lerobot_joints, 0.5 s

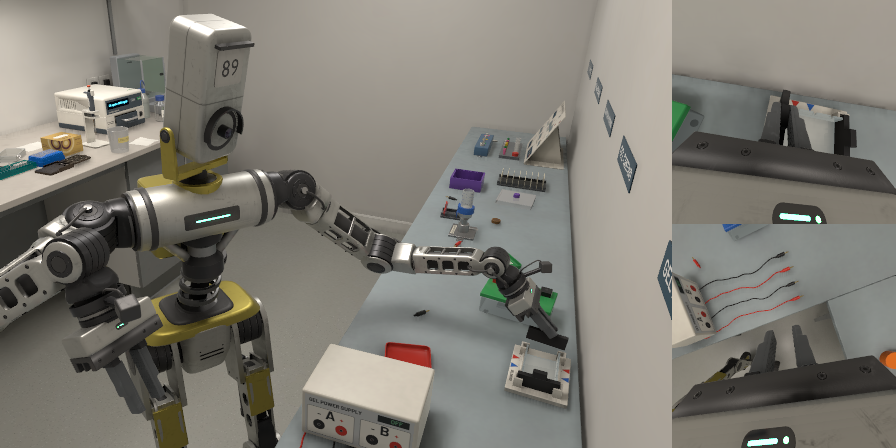R joints 71 56 -41 109 -99 100 18, 476 -254 314, 39 20 -90, 45 -89 0, 24. L joints 17 45 19 69 -148 56 4, 501 663 94, 62 38 -68, 52 -85 0, 11. Torso joints 467. Base. Camera 1083 -382 833, -74 53 -41, 57 82 3
{"right_j1.pos": 71.0, "right_j2.pos": 55.7, "right_j3.pos": -40.8, "right_j4.pos": 109.2, "right_j5.pos": -99.3, "right_j6.pos": 100.2, "right_j7.pos": 18.2, "right_grip.pos": 22, "left_j1.pos": 16.8, "left_j2.pos": 45.1, "left_j3.pos": 18.9, "left_j4.pos": 69.2, "left_j5.pos": -148.5, "left_j6.pos": 56.0, "left_j7.pos": 3.6, "left_grip.pos": 10, "t1.pos": 467.5, "forward.pos": 0.0, "left.pos": 0.0, "turn_left.pos": 0.0}

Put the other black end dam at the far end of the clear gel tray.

{"right_j1.pos": 71.0, "right_j2.pos": 55.7, "right_j3.pos": -40.8, "right_j4.pos": 109.2, "right_j5.pos": -99.3, "right_j6.pos": 100.2, "right_j7.pos": 18.1, "right_grip.pos": 22, "left_j1.pos": 16.4, "left_j2.pos": 44.7, "left_j3.pos": 18.9, "left_j4.pos": 68.6, "left_j5.pos": -148.5, "left_j6.pos": 55.0, "left_j7.pos": 3.3, "left_grip.pos": 0, "t1.pos": 467.5, "forward.pos": 0.0, "left.pos": 0.0, "turn_left.pos": 0.0}
